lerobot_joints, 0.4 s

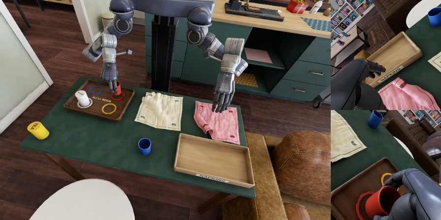R joints 71 48 -81 136 40 -93 31, 374 -179 76, 0 0 -100, 97 25 0, 46, tips 15 14 124, 24 75 125, 6 75 125, -10 42 56, -22 42 51. L joints 77 66 -54 115 64 -97 20, 433 342 170, 0 0 -100, -100 0 0, 96, tips 15 12 123, 21 -106 124, 4 -106 125, -13 -107 122, -28 -104 102. Torso joints 451. Base. Camera 964 166 670, -64 -6 -77, -18 98 8
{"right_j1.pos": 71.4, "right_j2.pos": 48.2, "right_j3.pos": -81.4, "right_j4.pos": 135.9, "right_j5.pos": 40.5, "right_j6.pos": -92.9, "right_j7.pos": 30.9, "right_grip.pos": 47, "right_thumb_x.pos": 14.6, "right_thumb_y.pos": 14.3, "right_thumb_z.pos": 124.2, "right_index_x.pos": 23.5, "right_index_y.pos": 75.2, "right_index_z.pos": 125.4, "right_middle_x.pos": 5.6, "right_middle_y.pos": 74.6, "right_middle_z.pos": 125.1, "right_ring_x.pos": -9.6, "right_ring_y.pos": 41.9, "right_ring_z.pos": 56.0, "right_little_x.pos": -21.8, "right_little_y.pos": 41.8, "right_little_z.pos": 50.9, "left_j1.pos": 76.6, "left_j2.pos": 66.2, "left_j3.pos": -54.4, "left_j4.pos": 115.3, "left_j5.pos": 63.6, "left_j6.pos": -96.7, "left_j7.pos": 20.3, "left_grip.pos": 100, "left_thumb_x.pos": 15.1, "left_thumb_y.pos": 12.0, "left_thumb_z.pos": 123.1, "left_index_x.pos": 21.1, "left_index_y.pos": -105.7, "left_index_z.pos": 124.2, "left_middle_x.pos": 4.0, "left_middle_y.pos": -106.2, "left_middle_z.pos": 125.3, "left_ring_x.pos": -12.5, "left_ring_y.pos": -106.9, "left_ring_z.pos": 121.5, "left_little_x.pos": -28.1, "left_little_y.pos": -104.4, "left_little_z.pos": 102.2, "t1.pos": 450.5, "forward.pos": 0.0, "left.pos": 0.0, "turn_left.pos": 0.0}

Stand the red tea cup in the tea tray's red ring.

{"right_j1.pos": 74.4, "right_j2.pos": 45.7, "right_j3.pos": -86.3, "right_j4.pos": 135.3, "right_j5.pos": 36.8, "right_j6.pos": -90.4, "right_j7.pos": 29.3, "right_grip.pos": 32, "right_thumb_x.pos": 15.9, "right_thumb_y.pos": 36.7, "right_thumb_z.pos": 120.3, "right_index_x.pos": 22.9, "right_index_y.pos": 62.7, "right_index_z.pos": 123.3, "right_middle_x.pos": 6.3, "right_middle_y.pos": 63.4, "right_middle_z.pos": 122.1, "right_ring_x.pos": -9.8, "right_ring_y.pos": 41.8, "right_ring_z.pos": 56.6, "right_little_x.pos": -21.5, "right_little_y.pos": 41.8, "right_little_z.pos": 50.7, "left_j1.pos": 76.7, "left_j2.pos": 66.2, "left_j3.pos": -54.4, "left_j4.pos": 115.3, "left_j5.pos": 63.6, "left_j6.pos": -96.7, "left_j7.pos": 20.3, "left_grip.pos": 100, "left_thumb_x.pos": 15.1, "left_thumb_y.pos": 12.0, "left_thumb_z.pos": 123.1, "left_index_x.pos": 21.1, "left_index_y.pos": -105.7, "left_index_z.pos": 124.2, "left_middle_x.pos": 4.0, "left_middle_y.pos": -106.2, "left_middle_z.pos": 125.3, "left_ring_x.pos": -12.5, "left_ring_y.pos": -106.9, "left_ring_z.pos": 121.5, "left_little_x.pos": -28.1, "left_little_y.pos": -104.4, "left_little_z.pos": 102.2, "t1.pos": 450.6, "forward.pos": 0.0, "left.pos": -0.1, "turn_left.pos": 0.0}
